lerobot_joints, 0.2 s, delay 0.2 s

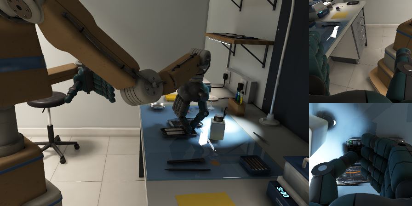R joints 38 23 68 25 -107 -138, 595 -340 46, -4 3 -100, -78 63 5, 7, tips 0 -20 179, 43 12 183, 14 12 183, -14 12 183, -43 12 183. L joints 21 11 78 88 -115 -7, 395 54 117, -46 -85 -26, -86 50 -13, 156, tips 0 97 180, 43 -93 184, 14 -93 184, -14 -93 184, -43 -93 184. Torso joints 548. Camera -254 -841 459, 73 60 -33, 64 -77 4
{"right_j1.pos": 38.4, "right_j2.pos": 22.9, "right_j3.pos": 67.5, "right_j4.pos": 24.5, "right_j5.pos": -107.1, "right_j6.pos": -137.9, "right_grip.pos": 4, "right_thumb_x.pos": 0.0, "right_thumb_y.pos": -20.1, "right_thumb_z.pos": 179.4, "right_index_x.pos": 42.7, "right_index_y.pos": 12.2, "right_index_z.pos": 183.4, "right_middle_x.pos": 14.2, "right_middle_y.pos": 12.3, "right_middle_z.pos": 183.4, "right_ring_x.pos": -14.2, "right_ring_y.pos": 12.2, "right_ring_z.pos": 183.4, "right_little_x.pos": -42.7, "right_little_y.pos": 12.2, "right_little_z.pos": 183.4, "left_j1.pos": 21.2, "left_j2.pos": 10.7, "left_j3.pos": 77.8, "left_j4.pos": 88.0, "left_j5.pos": -115.2, "left_j6.pos": -6.6, "left_grip.pos": 100, "left_thumb_x.pos": 0.0, "left_thumb_y.pos": 96.6, "left_thumb_z.pos": 180.2, "left_index_x.pos": 42.7, "left_index_y.pos": -93.4, "left_index_z.pos": 183.6, "left_middle_x.pos": 14.2, "left_middle_y.pos": -93.4, "left_middle_z.pos": 183.6, "left_ring_x.pos": -14.2, "left_ring_y.pos": -93.4, "left_ring_z.pos": 183.6, "left_little_x.pos": -42.7, "left_little_y.pos": -93.4, "left_little_z.pos": 183.6, "t1.pos": 548.0}

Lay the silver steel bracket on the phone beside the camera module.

{"right_j1.pos": 38.9, "right_j2.pos": 22.8, "right_j3.pos": 65.2, "right_j4.pos": 24.1, "right_j5.pos": -105.4, "right_j6.pos": -138.6, "right_grip.pos": 0, "right_thumb_x.pos": 0.0, "right_thumb_y.pos": -8.6, "right_thumb_z.pos": 174.8, "right_index_x.pos": 42.7, "right_index_y.pos": 6.8, "right_index_z.pos": 181.4, "right_middle_x.pos": 14.2, "right_middle_y.pos": 6.8, "right_middle_z.pos": 181.4, "right_ring_x.pos": -14.2, "right_ring_y.pos": 6.7, "right_ring_z.pos": 181.4, "right_little_x.pos": -42.7, "right_little_y.pos": 6.8, "right_little_z.pos": 181.4, "left_j1.pos": 21.1, "left_j2.pos": 10.7, "left_j3.pos": 77.8, "left_j4.pos": 88.0, "left_j5.pos": -115.2, "left_j6.pos": -6.6, "left_grip.pos": 100, "left_thumb_x.pos": 0.0, "left_thumb_y.pos": 96.6, "left_thumb_z.pos": 180.2, "left_index_x.pos": 42.7, "left_index_y.pos": -93.4, "left_index_z.pos": 183.4, "left_middle_x.pos": 14.2, "left_middle_y.pos": -93.4, "left_middle_z.pos": 183.4, "left_ring_x.pos": -14.2, "left_ring_y.pos": -93.4, "left_ring_z.pos": 183.4, "left_little_x.pos": -42.7, "left_little_y.pos": -94.0, "left_little_z.pos": 183.7, "t1.pos": 548.0}
